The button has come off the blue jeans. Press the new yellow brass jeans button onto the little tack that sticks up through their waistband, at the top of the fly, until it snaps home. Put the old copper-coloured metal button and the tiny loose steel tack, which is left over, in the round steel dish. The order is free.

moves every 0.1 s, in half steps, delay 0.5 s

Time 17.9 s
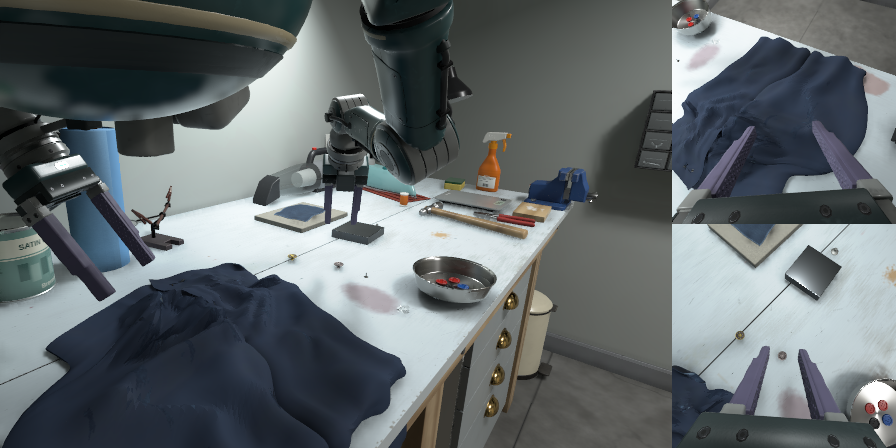C518 R505566457498590544600500503040e523516379 L443556364556583498493501400080e387527319

R500554498e493498506
R500542500e493498506
R500528500e495498505
R500514500e497498503
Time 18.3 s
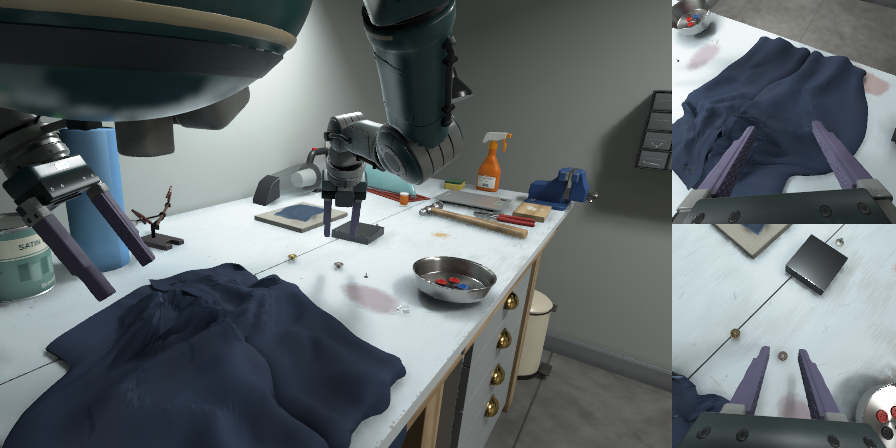C518 R504574457499590544600500503040e524516379 L443556364556583497493501400080e387528319

hold
hold
hold
R500502500
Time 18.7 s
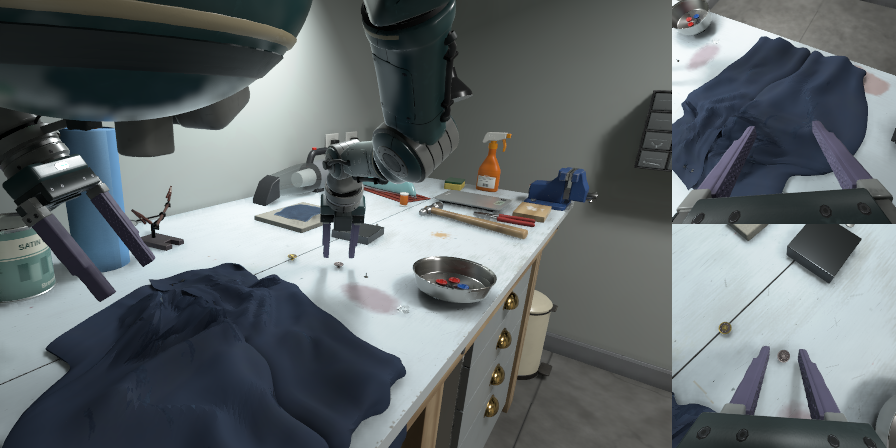C518 R504584457499589545600500503040e523516380 L443556364556583497493501400080e387528319

R500506500
R500510500
R500512500
R500512500
R500508500
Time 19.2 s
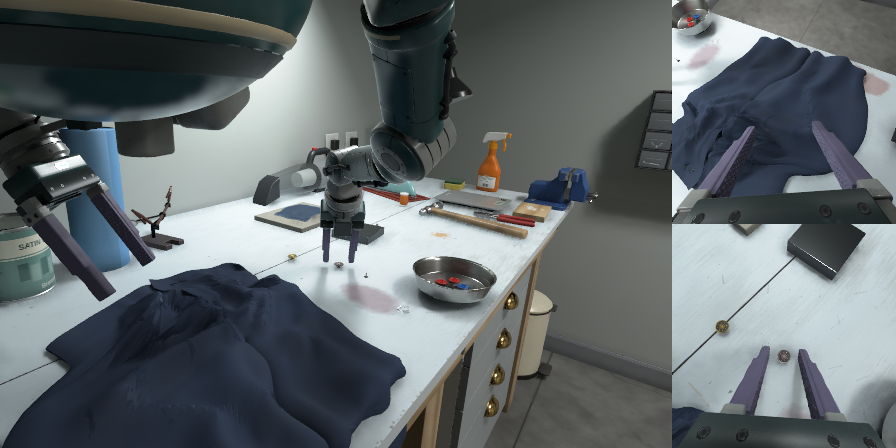C518 R504586457499589545600500503040e523515380 L443556364556583498493501400080e387528319

R500506500
R500504500
R500506500
R500506500
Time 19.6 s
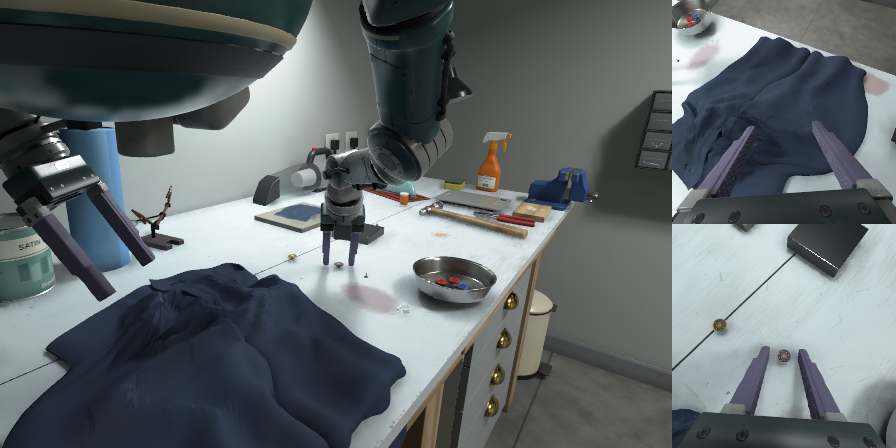C518 R504588457499589545600500503040e522515380 L443556364556583498493501400080e387528319

R500500500
hold
hold
hold
hold
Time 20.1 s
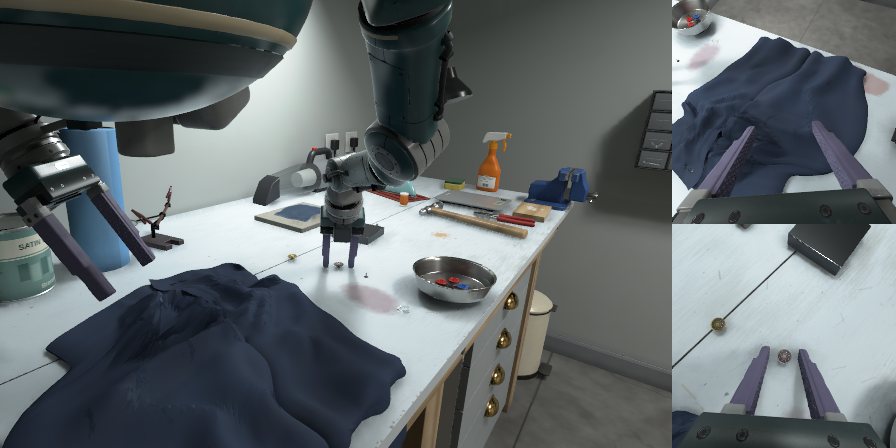C518 R504589457499589545600500503040e521515381 L443556364556583498493501400080e387528319

hold
R500498500502500500460
R500496500
R500496500
R500496500
R500492500
R502482500
R510466498
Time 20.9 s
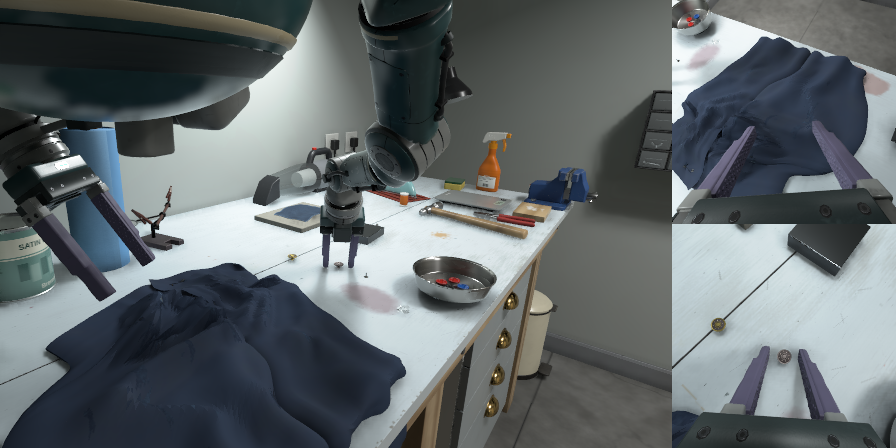C518 R504589457499589545600500503040e521516380 L443556364556583498493501400080e387528319

R523452494498502500500
R542444487498504500500
R562446482498506500500
R582458475498508500500
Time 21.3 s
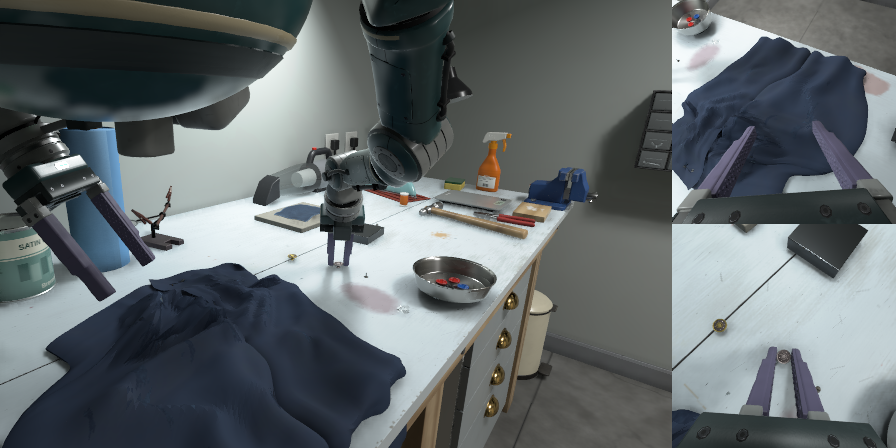C518 R504588457499589546600500503019e522516380 L443556364556583498493501400080e387528319

R594470474498510500500
R602482472498512500500
R604486472498512500500
R604492470498510500500
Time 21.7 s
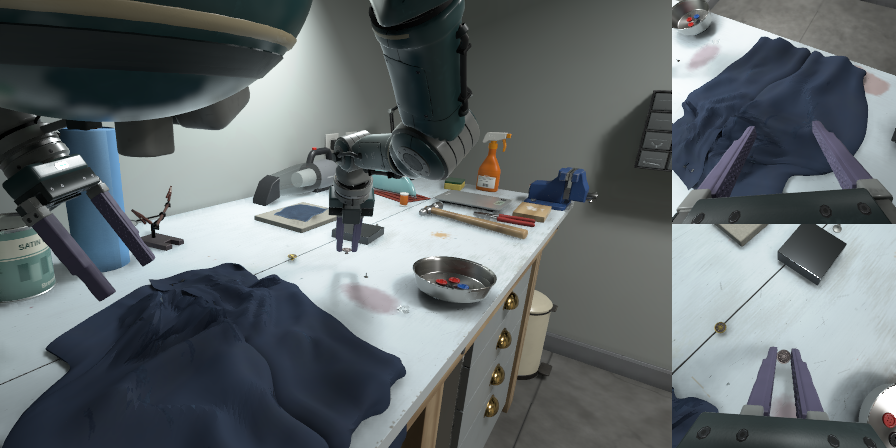C518 R510578455500589545600500501019e529514378 L443556364556583498493501400080e387528319

R602496470498508499500
R594506472498508499500
R585512476498508499500
R563514482
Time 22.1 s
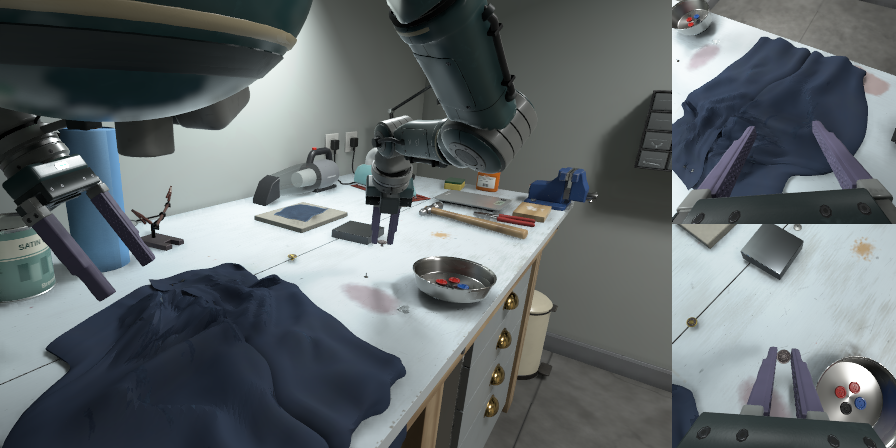C518 R528573450502590544600500494019e542511372 L443556364556583497493501400080e387528319

R542510487500504500500
R521506493
hold
hold
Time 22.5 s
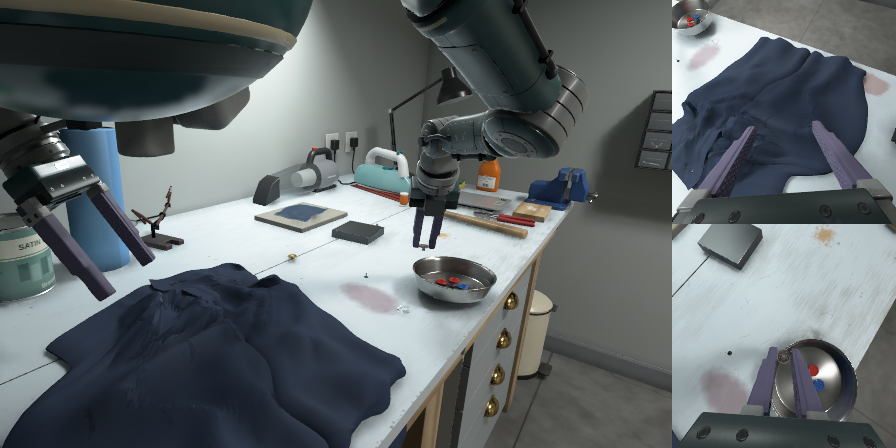C518 R547572444505590543599500489019e551506366 L443556364556583497493501400080e387528319

hold
R498500500
hold
hold
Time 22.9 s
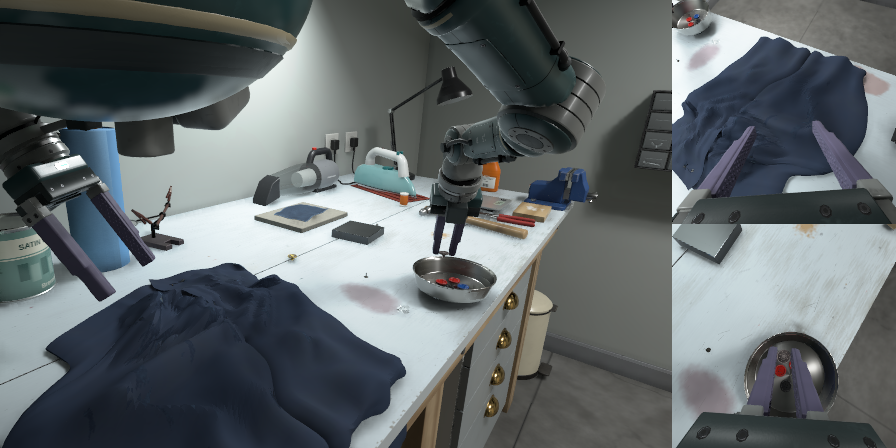C518 R554574442506590543599500486019e553504364 L443556364556583498493501400080e387528319

R498500500
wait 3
R500510500
R500522500
R500536500
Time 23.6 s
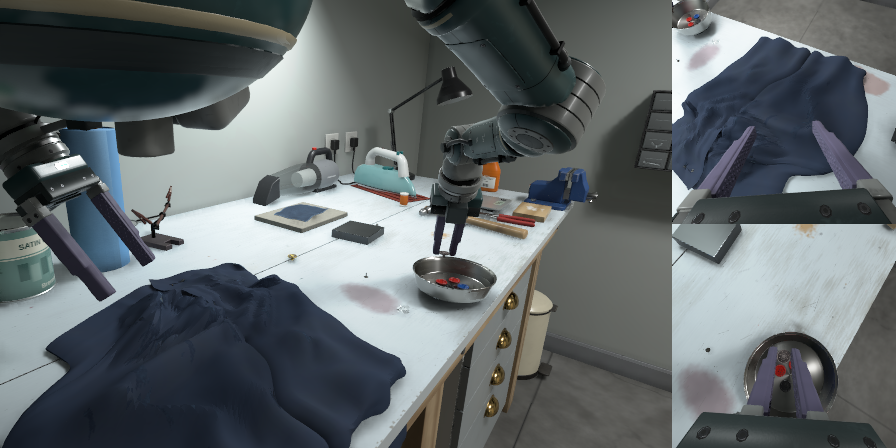C518 R554574442506590542599500486019e553504364 L443556364556583498493501400080e387528319

R500544500
R500544500
R500536498
R502522500
R502512500498500500500
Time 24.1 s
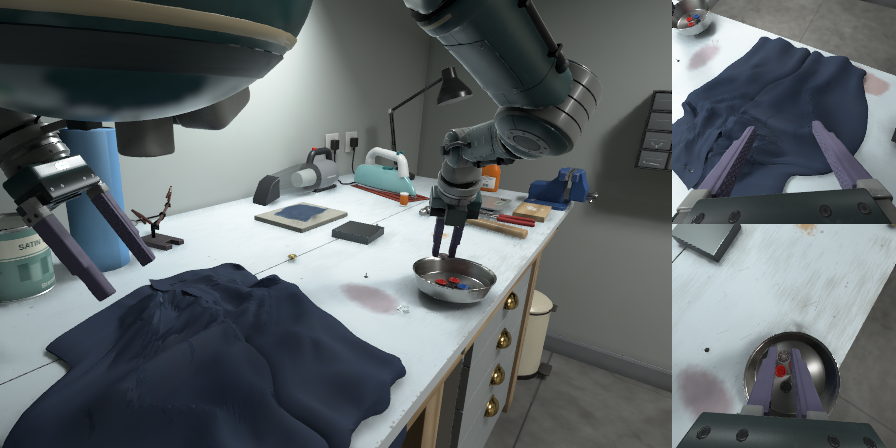C518 R554576442506590542599500486019e552505364 L443556364556583498493501400080e387528319

hold
R500508498
R500508498500500498500
hold
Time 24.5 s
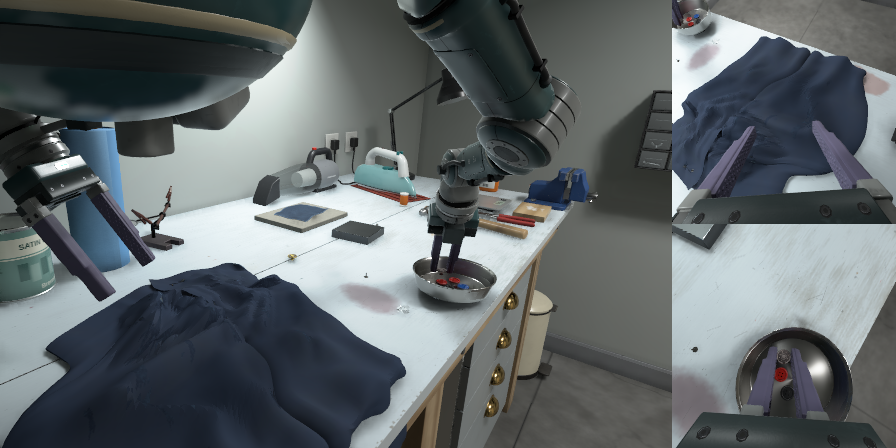C518 R554584442506590542599500486019e549508365 L443556364556583498493501400080e387528319

hold
hold
R500500500500500500500
hold
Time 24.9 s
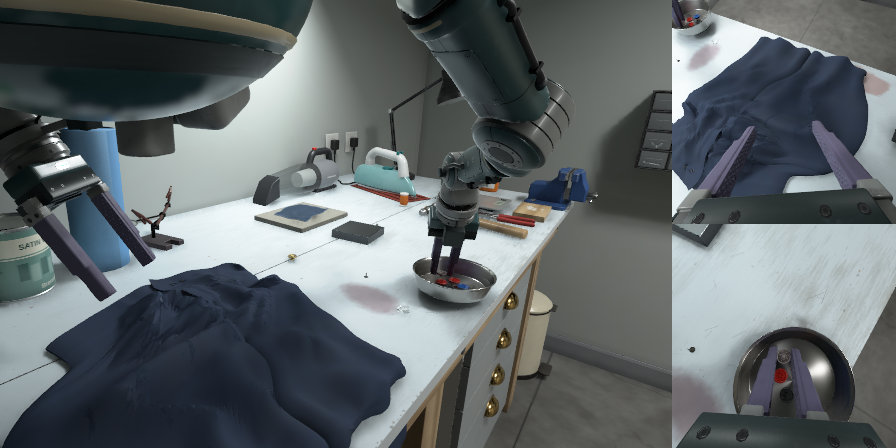C518 R554585442505591542599501487019e548509366 L443556364556583498493502400080e387527319

hold
hold
R498500500500500500510
R498500500500500500507
hold
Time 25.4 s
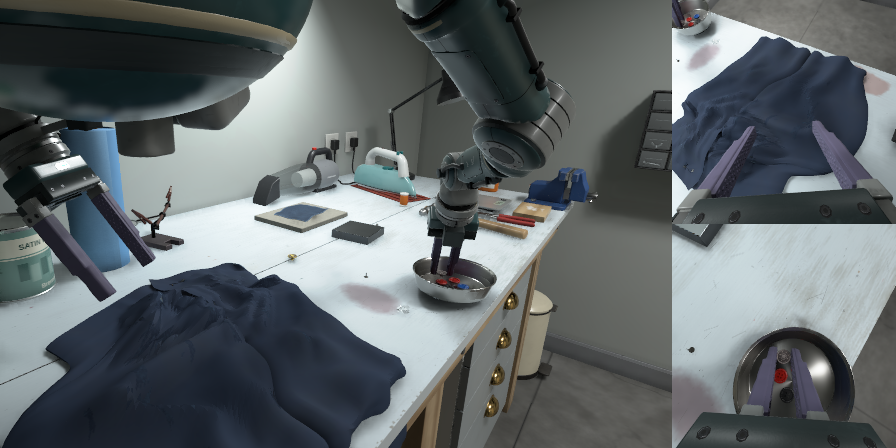C518 R554585442506590542599500487019e548509366 L443556364556583498493501400080e387528319

hold
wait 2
R501498498
R501494498
R500482498498500500500
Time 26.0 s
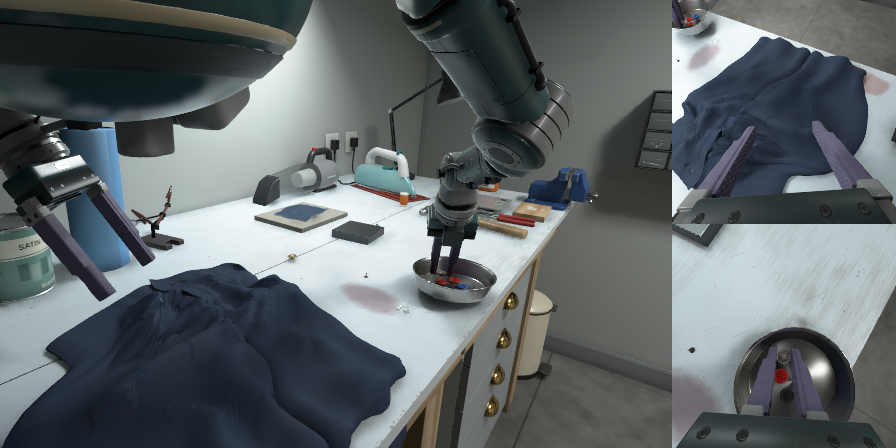C518 R554585443506590542599500487019e548509366 L443556364556583498493501400080e387528319

R496464501
R488452501
R468450504500498500500
R446460506498498500496
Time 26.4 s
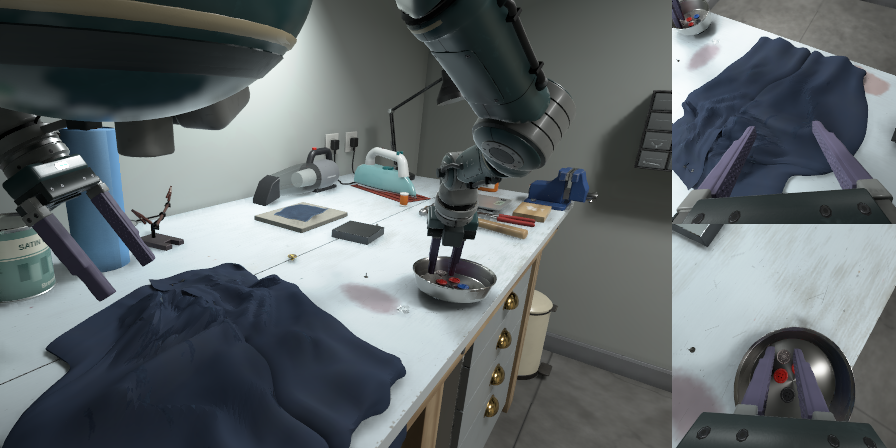C518 R554584442506590542599500487026e548509366 L443556364556583498493501400080e387528319

R422474509498496500500
R410492510
R405508510498496500500
R414520510
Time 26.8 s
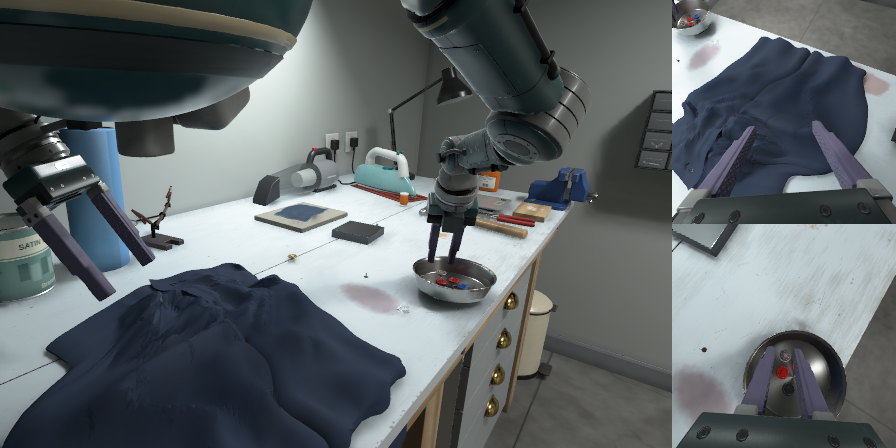C518 R552577442506591542599500487026e551506365 L443556364556583498493501400080e387528319

R424532509
R436538508
R448542505498498500500
R458538505
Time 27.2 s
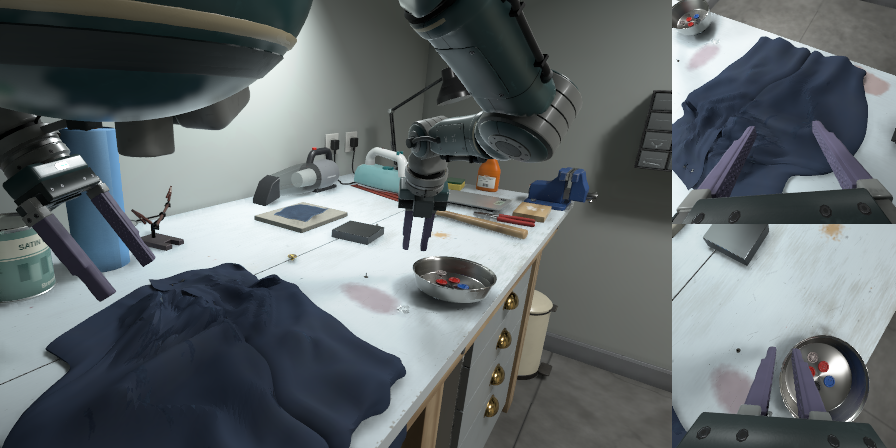C518 R538573444505591541599500489022e550507366 L443556364556583498493501400080e387528319

R470530503
R480518501
hold
hold
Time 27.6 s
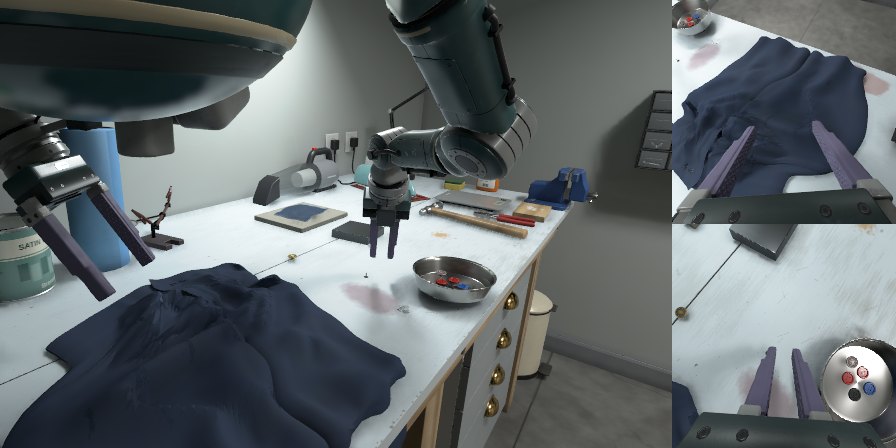C518 R524579446504591540599500489022e541512370 L443556364555583498493501400080e387528319

R500502500
hold
hold
hold
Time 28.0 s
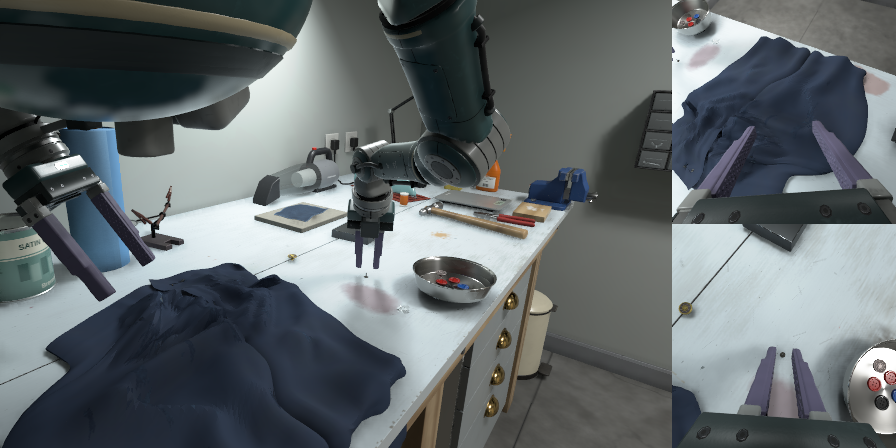C518 R518584446504592540600500490022e535515373 L443556364556583498493501400080e387528319

hold
hold
R502500500
hold
R502500500
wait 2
R500502500
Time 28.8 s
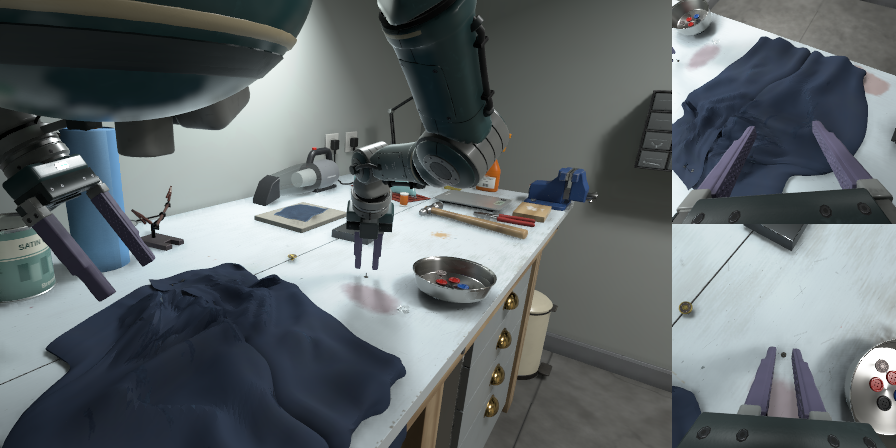C518 R518585446504592540600500490022e535515373 L443556364556583498493501400080e387528319

R500506502
R500512502502500500500
R500516502
R500516500
R498512500
hold
